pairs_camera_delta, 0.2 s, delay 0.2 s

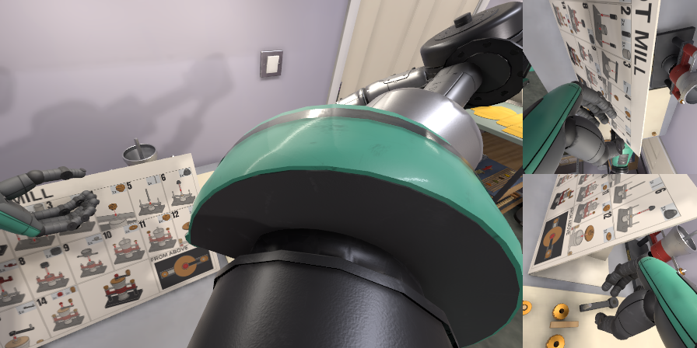R -85 78 620, -7 78 62, -100 -3 -8, 32, tips 15 23 124, 24 70 126, 6 70 125, -10 40 66, -21 39 60. L -312 21 404, 53 -36 77, 8 -88 -47, 30, tips 15 -24 124, 21 -69 126, 4 -69 125, -12 -70 122, -28 -72 109. Base. Head -73 38. Camera 565, 4 -78 -62

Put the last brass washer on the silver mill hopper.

R: position x=+34 y=+86 z=-30 rotation rx=+0.0 ry=-9.5 rz=-8.8 grip=+1 thumb thumb_x=+0 thumb_y=+0 thumb_z=+0 middle middle_x=+0 middle_y=+0 middle_z=+0 ring ring_x=+0 ring_y=+0 ring_z=+0 little little_x=+0 little_y=+0 little_z=+0 | L: position x=-1 y=+0 z=+0 grip=+1 thumb thumb_x=+0 thumb_y=+0 thumb_z=+0 index index_x=+0 index_y=+1 index_z=+0 middle middle_x=+0 middle_y=+0 middle_z=+0 little little_x=+0 little_y=+0 little_z=+0 | base forward=+0 left=+0 turn_left=+0.0
